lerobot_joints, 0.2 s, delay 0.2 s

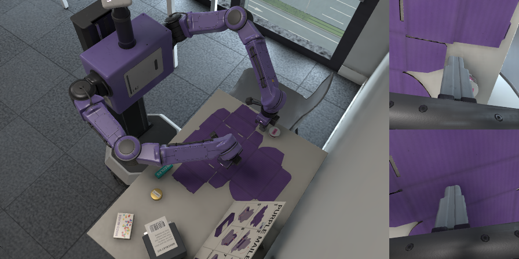R joints 85 13 99 62 -57 -99 78, 599 6 32, -1 28 -96, -2 96 28, 0. L joints 122 24 38 76 -27 -79 52, 598 217 30, 0 0 -100, -2 100 0, 0. Torso joints 615. Base. Camera 868 -528 1230, -34 39 -86, 74 67 1
{"right_j1.pos": 84.8, "right_j2.pos": 13.1, "right_j3.pos": 99.2, "right_j4.pos": 62.4, "right_j5.pos": -56.6, "right_j6.pos": -99.4, "right_j7.pos": 77.8, "right_grip.pos": 0, "left_j1.pos": 121.9, "left_j2.pos": 24.5, "left_j3.pos": 38.0, "left_j4.pos": 75.7, "left_j5.pos": -26.8, "left_j6.pos": -78.6, "left_j7.pos": 52.1, "left_grip.pos": 0, "t1.pos": 614.9, "forward.pos": 0.0, "left.pos": 0.0, "turn_left.pos": 0.0}

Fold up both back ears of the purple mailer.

{"right_j1.pos": 82.4, "right_j2.pos": 12.9, "right_j3.pos": 98.4, "right_j4.pos": 61.8, "right_j5.pos": -59.1, "right_j6.pos": -96.6, "right_j7.pos": 75.7, "right_grip.pos": 0, "left_j1.pos": 119.6, "left_j2.pos": 23.3, "left_j3.pos": 37.6, "left_j4.pos": 74.8, "left_j5.pos": -27.7, "left_j6.pos": -75.9, "left_j7.pos": 51.4, "left_grip.pos": 0, "t1.pos": 614.7, "forward.pos": -0.1, "left.pos": 0.0, "turn_left.pos": 0.0}
